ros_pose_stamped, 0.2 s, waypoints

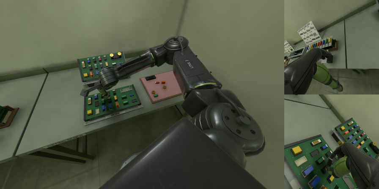R 505 -76 76, 2 2 -100, 99 15 3, 16, tips 15 26 124, 15 68 125, 7 45 63, -10 43 56, -22 42 51. L 437 379 263, -1 0 -100, -98 -20 1, 96, tips 15 12 123, 21 -106 124, 4 -106 125, -13 -107 122, -28 -104 102. Base. Head -36 51. Camera 83 -45 522, 51 -38 -77, -59 -80 0
right_pose: {position: {x: 0.5046, y: -0.0756, z: 0.0762}, orientation: {x: 0.650, y: 0.759, z: 0.016, w: 0.001}}
right_gripper: {position: 0.0156}
right_thumb: {thumb_x: 0.0154, thumb_y: 0.0262, thumb_z: 0.1239}
right_index: {index_x: 0.0149, index_y: 0.0685, index_z: 0.1253}
right_middle: {middle_x: 0.0067, middle_y: 0.0450, middle_z: 0.0630}
right_ring: {ring_x: -0.0102, ring_y: 0.0425, ring_z: 0.0561}
right_little: {little_x: -0.0219, little_y: 0.0421, little_z: 0.0513}
left_pose: {position: {x: 0.4375, y: 0.3791, z: 0.2626}, orientation: {x: 0.774, y: -0.633, z: -0.001, w: 0.003}}
left_gripper: {position: 0.0960}
left_thumb: {thumb_x: 0.0150, thumb_y: 0.0120, thumb_z: 0.1231}
left_index: {index_x: 0.0211, index_y: -0.1056, index_z: 0.1242}
left_middle: {middle_x: 0.0040, middle_y: -0.1062, middle_z: 0.1253}
left_ring: {ring_x: -0.0125, ring_y: -0.1069, ring_z: 0.1215}
left_little: {little_x: -0.0281, little_y: -0.1044, little_z: 0.1022}
base: {forward: 0.0000, left: 0.0000, turn_left: 0.000}
head: {pan: -0.637, tilt: 0.884}

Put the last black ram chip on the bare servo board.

right_pose: {position: {x: 0.5152, y: -0.0266, z: 0.0661}, orientation: {x: 0.761, y: 0.648, z: 0.015, w: 0.008}}
right_gripper: {position: 0.0002}
right_thumb: {thumb_x: 0.0159, thumb_y: 0.0339, thumb_z: 0.1222}
right_index: {index_x: 0.0160, index_y: 0.0598, index_z: 0.1233}
right_middle: {middle_x: 0.0067, middle_y: 0.0442, middle_z: 0.0626}
right_ring: {ring_x: -0.0106, ring_y: 0.0421, ring_z: 0.0565}
right_little: {little_x: -0.0212, little_y: 0.0412, little_z: 0.0520}
left_pose: {position: {x: 0.4377, y: 0.3807, z: 0.2621}, orientation: {x: 0.774, y: -0.633, z: -0.001, w: 0.003}}
base: {forward: -0.0002, left: -0.0001, turn_left: 0.000}
